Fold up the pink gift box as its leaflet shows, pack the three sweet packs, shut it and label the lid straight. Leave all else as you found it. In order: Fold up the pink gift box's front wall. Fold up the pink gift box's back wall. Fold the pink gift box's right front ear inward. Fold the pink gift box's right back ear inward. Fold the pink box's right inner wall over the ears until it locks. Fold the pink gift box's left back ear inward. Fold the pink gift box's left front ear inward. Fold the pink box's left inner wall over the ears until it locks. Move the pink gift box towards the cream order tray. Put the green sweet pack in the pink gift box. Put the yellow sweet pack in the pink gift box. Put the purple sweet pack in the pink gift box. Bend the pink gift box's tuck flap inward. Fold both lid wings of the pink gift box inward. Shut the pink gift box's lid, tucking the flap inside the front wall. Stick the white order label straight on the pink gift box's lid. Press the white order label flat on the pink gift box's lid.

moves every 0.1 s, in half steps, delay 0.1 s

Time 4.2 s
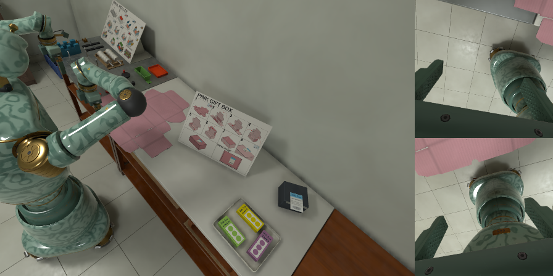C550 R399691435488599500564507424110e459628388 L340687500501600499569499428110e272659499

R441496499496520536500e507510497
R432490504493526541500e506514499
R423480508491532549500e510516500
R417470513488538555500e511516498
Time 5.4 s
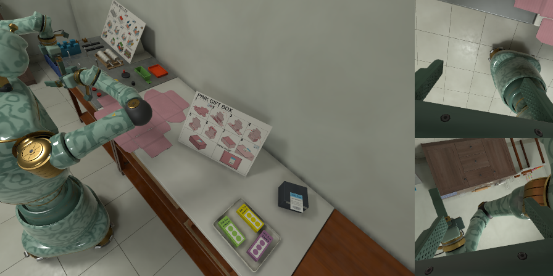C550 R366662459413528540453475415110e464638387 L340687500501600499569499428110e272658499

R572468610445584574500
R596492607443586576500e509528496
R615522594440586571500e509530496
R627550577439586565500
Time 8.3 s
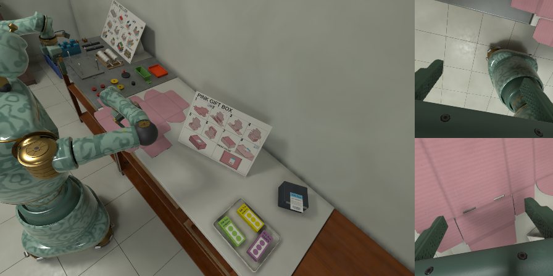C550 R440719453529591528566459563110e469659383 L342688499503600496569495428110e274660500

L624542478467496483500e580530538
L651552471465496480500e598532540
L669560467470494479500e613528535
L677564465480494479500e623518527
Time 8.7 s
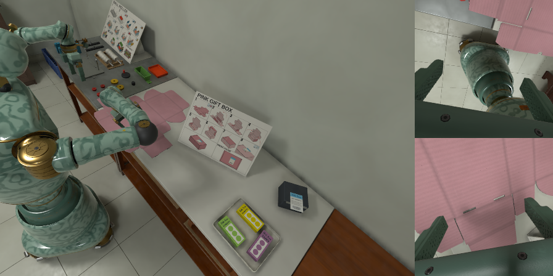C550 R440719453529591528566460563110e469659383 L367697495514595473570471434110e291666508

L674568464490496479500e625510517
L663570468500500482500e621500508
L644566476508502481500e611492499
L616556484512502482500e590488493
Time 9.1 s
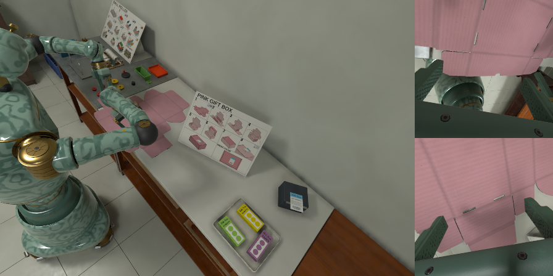C550 R440719453529591528566460563110e469659383 L407713488527590465566456439110e323668512

L586542490514502485500e567488492
L556526496513502488500e542492493
L529514498e521496496
hold
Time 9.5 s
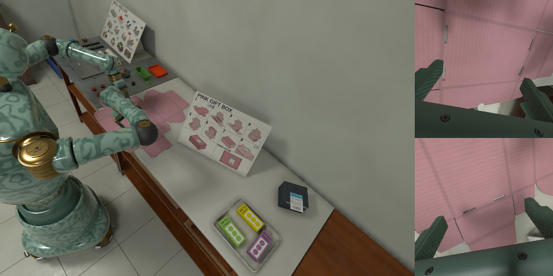C550 R440719453529591528566460563110e469659383 L423721487534590472561456434110e334666510

hold
hold
hold
hold
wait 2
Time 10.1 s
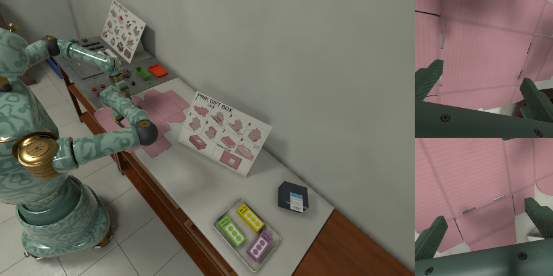C550 R440719453529591528566460563110e469659383 L424722487535590472561456434110e333666511

hold
R497514505500500500482 L504514499500500500466
R495532513500500500460 L511530498500500498460
R494546517500500500472 L513544499500500498460
R495548515500502500480 L513548499500500500460
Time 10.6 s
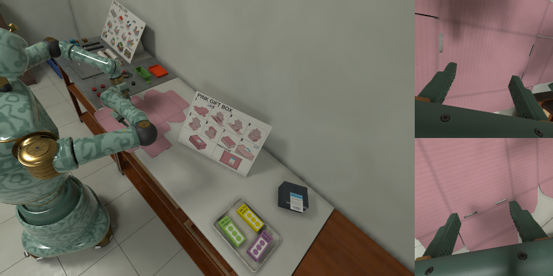C550 R439725456529592528566460564068e468663385 L425727487535589473561456434066e335669510

R496548511 L508550500500500500460
R497550505 L504550499500500500463
R498548502 L500546498
R498542500 L500540498
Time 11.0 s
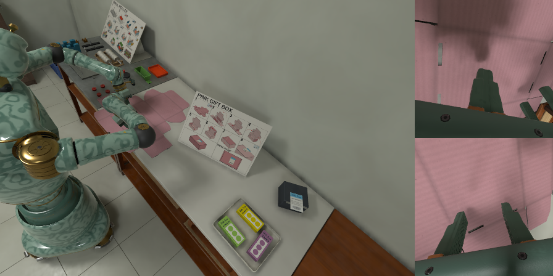C550 R439736458529592527567460563049e466670387 L427738487535590472561456434000e337675508

R498530498 L500530500
R498520498 L500522498
R500510492 L501510494
R499510485 L501506486499502504500
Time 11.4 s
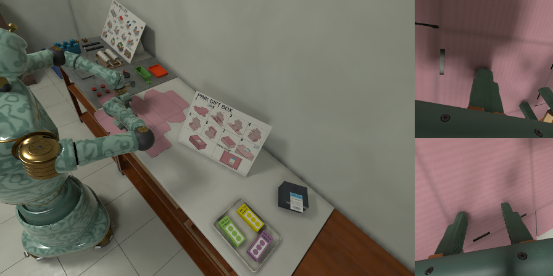C550 R438739457529591528566459563048e466673387 L427742487535590473561456434000e338677507

R499510475500500500500 L503508476497502505500
R499510467 L505508468496502507500
R499510469 L504508470496502507500
R499508475 L503508476497502505500
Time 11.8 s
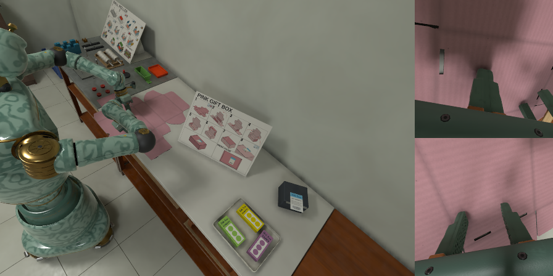C550 R438739453530591529566459562048e467673384 L427742483531591471562458434000e341677506

R499492485 L501508484497500503500
R494474490
R465464484498500502500
R433470471495500503500
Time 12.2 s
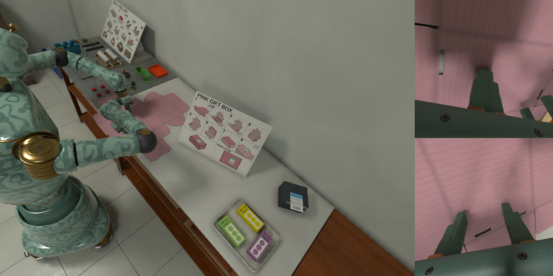C550 R435735450529592528567460563049e468670384 L428742481530591470563458434000e342677506

R419482456493500505500
R424494447495500505500
R429508440495500503500
R437516439495500503500
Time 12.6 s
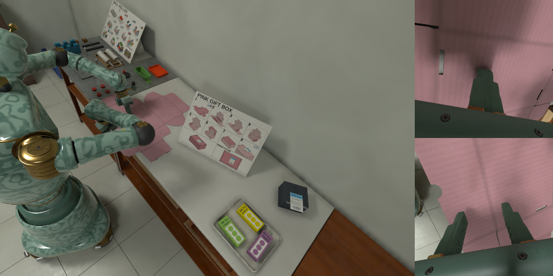C550 R419734439526593525568464564049e465667390 L428742481530591470563458434000e342677506

R459512461
R485504484
hold
hold
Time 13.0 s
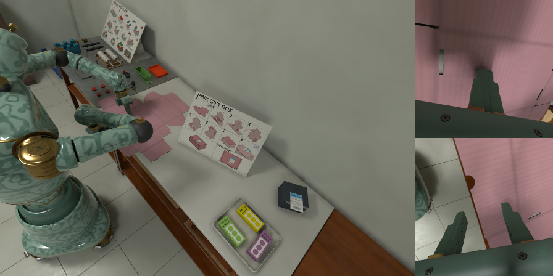C550 R413736434525594523568466565049e463667392 L428742481530591470563458434000e342677506

R502522500503498497500
R503542503508498493500
R507542506510498492500
R510530510510498492500
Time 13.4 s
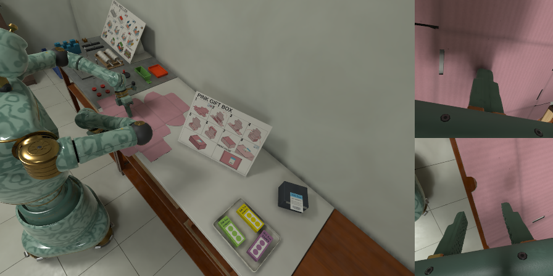C550 R414742435528592527566460564049e462672392 L428742481530591470563458434000e342677506

R519520518511498488500
R527504526514498485500
R522470521510500490500
R515436516502500498500
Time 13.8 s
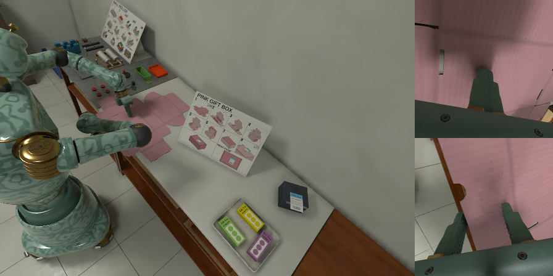C550 R419743439535587534562451561050e462673392 L428742481530591470563458434000e342677506

R520422521492500509500
R532430531482500517500
R545448547476502526500e523470470 L497510495
R553466557470502532500e515492477
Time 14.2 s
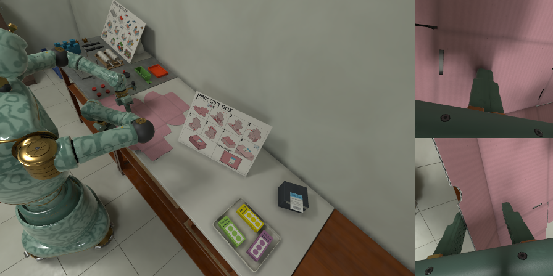C550 R423730443528592526565461565050e465664390 L428742481530591470563458434000e342677506

R558484562468502534500e504508493
R559502560470500532500e491516512
R554526555478500526500
R547540547486500515500
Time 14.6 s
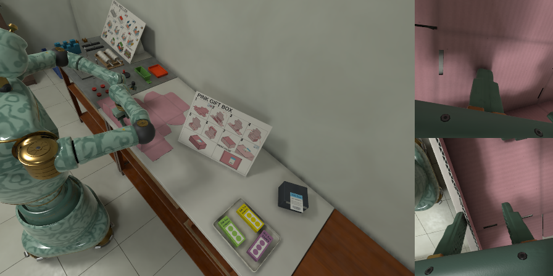C550 R436729456503600502571496570050e465666390 L428742481530591470562458434000e342677506

R527532526494500507500
R510514510
hold
hold
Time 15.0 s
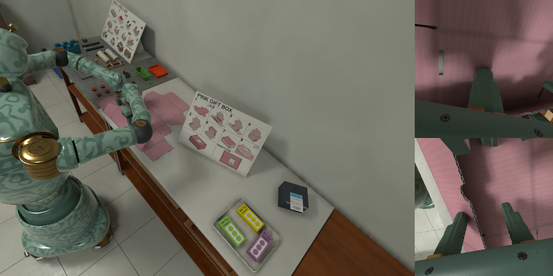C550 R439733460499600499571501570051e463669392 L428742481530591470562458434000e342677506

hold
R498498498503502497500 L497504495
R483486482508502493500 L497490495
R466476466511500488500 L496470501498500502520
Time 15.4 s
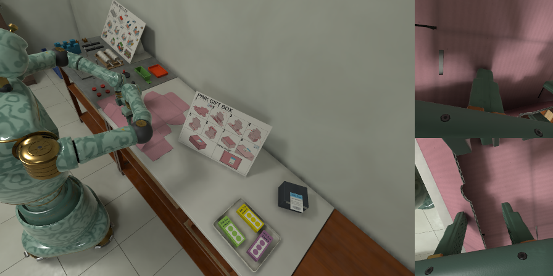C550 R438732458501600501571499570050e464668391 L428742481530591470563458434000e342677506

R455478453516500481500 L494444529
R449490450521500478500 L491430561498500498522
R449506450524500476500 L491446590488494487500
R454516455524500476500 L491470607477486475510
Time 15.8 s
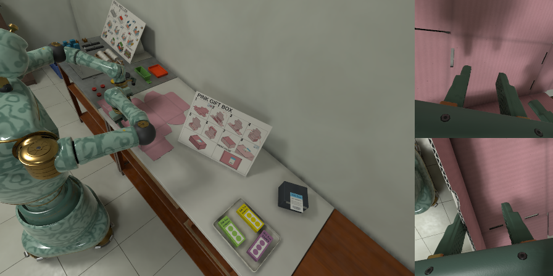C550 R429730449516598515570478568049e467664387 L426730492534588467562453437037e337672509

R471512471516500485500 L493492619465478462500
R488504489 L495500626461474453508
L497502626461474453500
L500502613468476458500
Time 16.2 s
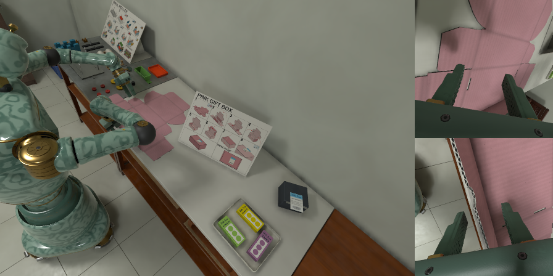C550 R425732445522595522568469567049e467665387 L425729518564563456551422463055e327683508

L500502566481486475500
L499502522492494490500
hold
hold
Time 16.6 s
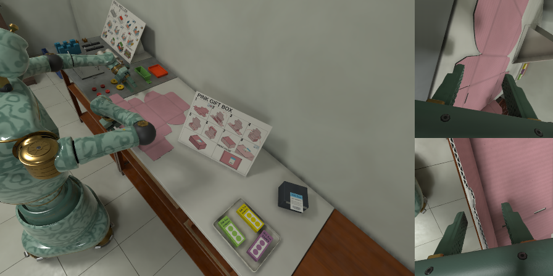C550 R425732445522595522568469567049e467665387 L424729527573551455543414473055e329687506

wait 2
L500498498
L503498497
hold
L500500498
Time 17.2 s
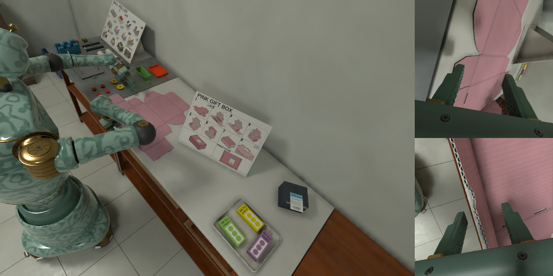C550 R425732445522595522568469567049e466665387 L425729526573551455544414473055e329687506

hold
hold
R507506504508496493480 L502498500500502500500e510506494
R513510507513494486466 L506500501500504500500e520508492
R511508504510496490500 L508502502500504500500e524506491
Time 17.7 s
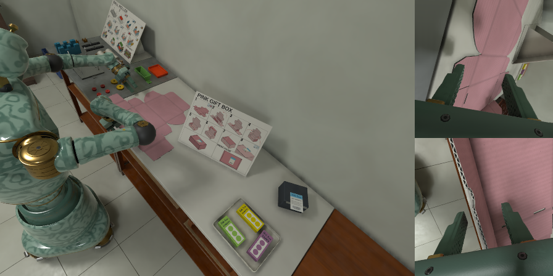C550 R426733446525594525566465567030e467666387 L425729527573551455543414473055e332688505

R504504501505498497484 L506500501500504500500e522504493
L502500500
R497498497
R491490494503504503500
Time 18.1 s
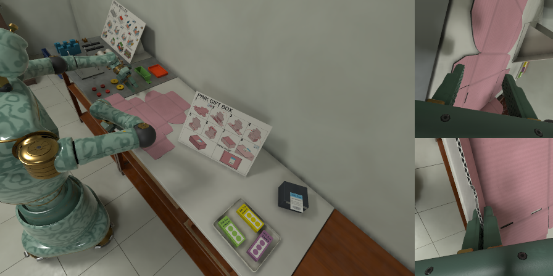C550 R427734446527592529564461566002e467667386 L426729527572551453543414472055e334688504

R486482489505508505500
R488476487507510508500
R492476490509508508500
R499474494510504508500
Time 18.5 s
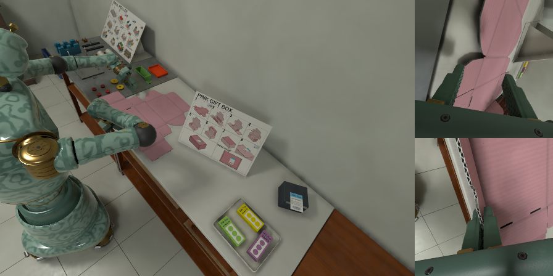C550 R425730444525592530569461561002e468664385 L426729527572551453543414472055e334688504

R503474495510500508500 L503500497
R503482497507500506500 L518502483
L533506468e515516489
L544510456e517520485
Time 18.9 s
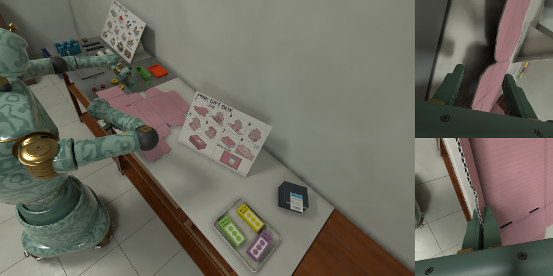C550 R425726444521591536571461559002e470664381 L428730525572551453543414472055e336690503

L548510449e519518486
L549510445e519512486
R498502500500500500500 L547510445
R496514501495500497500 L540508449
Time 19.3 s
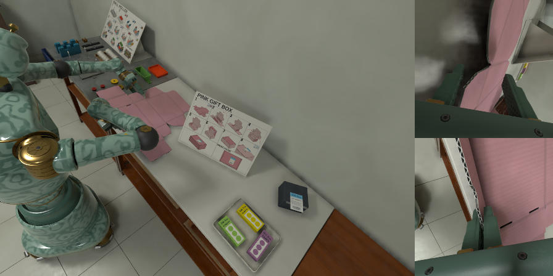C550 R426726444521591535571461559002e470664381 L439733514572551453543414472055e341693500

R495526505490500492500 L533506454
R493534505488498489500 L520504472
R493532505488498487500
R495518505 L500498498500500498500
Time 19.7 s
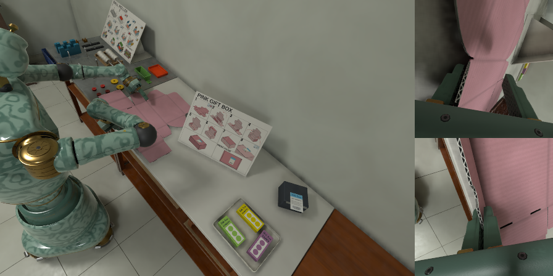C550 R425732444527592528570461560002e466665388 L444734507571552453543414472055e343694499

R498506502497496497540
R498500500498496500540
R498500500500496500540
R498500500500498500538
